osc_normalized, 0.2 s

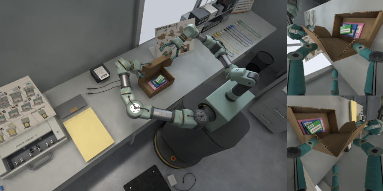R 555 -21 237, -1 79 -62, 65 47 60, 105, tips 0 -61 147, 52 30 147, -52 30 146. L 555 205 237, -1 -78 -62, -65 48 -59, 103, tips 0 60 147, 51 -29 147, -51 -30 146. Base. Camera 37 757 1190, 31 -38 -87, -61 -78 12

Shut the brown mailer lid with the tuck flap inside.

[-0.026, 0.071, -0.013, 0.002, -0.024, 0.026, -0.47, 0.000, 0.000, 0.000, 0.000, 0.000, 0.000, 0.000, 0.000, 0.000, -0.022, -0.071, -0.013, -0.001, -0.032, -0.024, -0.46, 0.000, 0.000, 0.000, 0.000, 0.000, 0.000, 0.000, 0.000, 0.000, 0.000, 0.000, 0.000]
